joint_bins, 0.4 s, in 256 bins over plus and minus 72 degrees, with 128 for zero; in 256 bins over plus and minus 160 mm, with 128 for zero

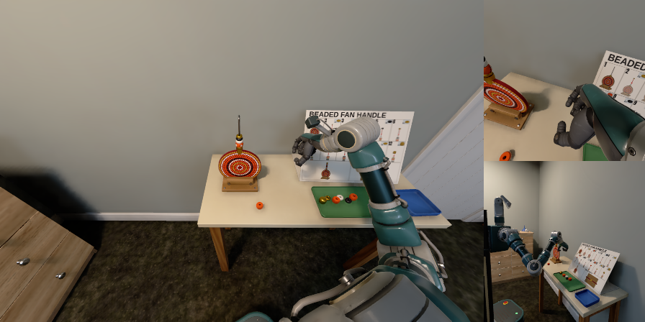R joints 0 51 34 121 58 -91 44, 451 -395 170, 21 36 -91, 87 -50 0, 19, tips 17 23 107, 17 71 108, 7 44 74, -10 40 66, -21 39 59. Torso joints 528. Base. Head -25 42. Camera 127 -40 557, 67 -31 -67, -42 -91 0

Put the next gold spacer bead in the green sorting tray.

170 139 82 126 127 127 152 53 128 128 128 128 128 128 128 128 128 128 128 128 128 128 128 128 128 128 128 128 128
